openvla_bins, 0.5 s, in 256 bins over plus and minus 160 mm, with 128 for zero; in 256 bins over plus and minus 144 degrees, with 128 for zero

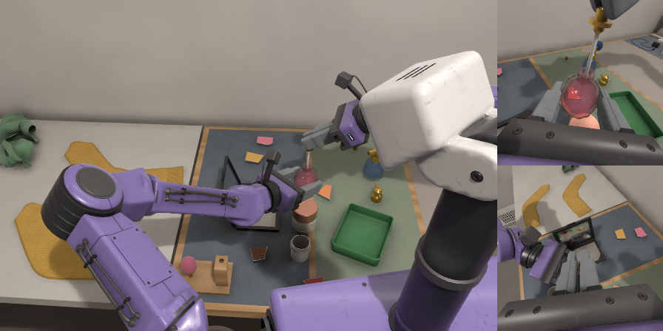R 130 -54 973, -74 30 61, 31 -65 69, 9. L 129 33 1052, 68 -22 70, 69 49 -53, 55. Base. Camera 876, -1 -73 -69

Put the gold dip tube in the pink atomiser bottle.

128 149 148 128 128 128 0 128 128 128 128 128 128 122 128 128 128
